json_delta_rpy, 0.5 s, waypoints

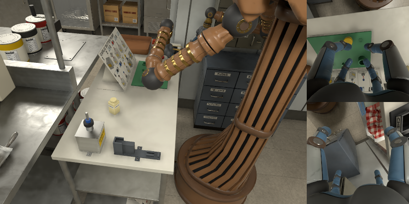R 459 -489 98, 10 1 -100, 73 -68 7, 195, tips 0 -110 179, 109 0 179, 0 109 179, -109 0 179. L 532 -9 133, 3 0 -100, -90 43 -3, 60, tips 0 40 179, 39 0 179, 0 -39 179, -39 0 179. Base. Camera -80 1126 926, 39 -65 -65, -84 -54 4

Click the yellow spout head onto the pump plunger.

{"right": {"position": {"x": -0.3, "y": 0.8, "z": 0.6}, "rotation": {"roll": -0.1, "pitch": -0.1, "yaw": 0.0}}, "left": {"position": {"x": 0.1, "y": -44.8, "z": -47.6}, "rotation": {"roll": 0.2, "pitch": 1.5, "yaw": 4.4}, "grip": 0.30, "thumb": {"thumb_x": 0.0, "thumb_y": 0.2, "thumb_z": -0.1}, "index": {"index_x": 0.1, "index_y": 0.0, "index_z": 0.0}, "middle": {"middle_x": 0.0, "middle_y": -0.1, "middle_z": 0.0}, "ring": {"ring_x": -0.1, "ring_y": 0.0, "ring_z": -0.1}}, "base": {"forward": 0.0, "left": -0.1, "turn_left": 0.0}}
